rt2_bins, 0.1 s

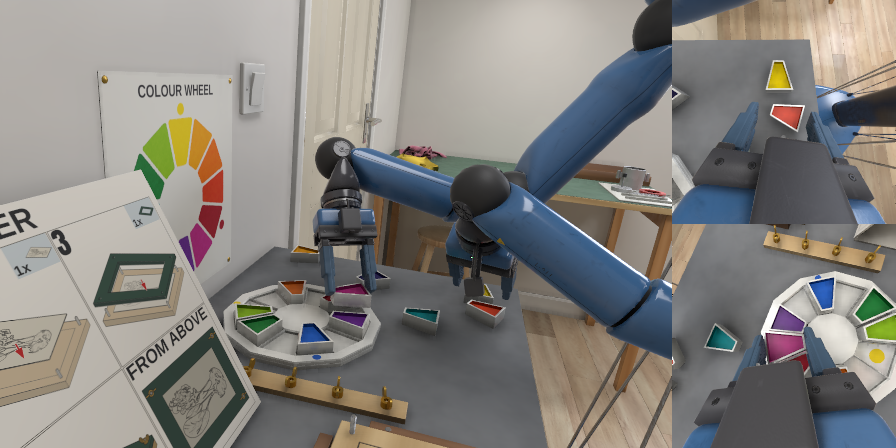R 571 -66 864, -16 60 -79, 97 26 0, 55. L 352 -105 870, -30 -54 -79, -87 48 0, 70. Base. Camera 606 625 1182, -1 -95 -30, -100 -2 7

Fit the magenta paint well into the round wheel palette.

0 128 128 127 128 128 128 135 125 127 125 128 129 122 65 128 128 128
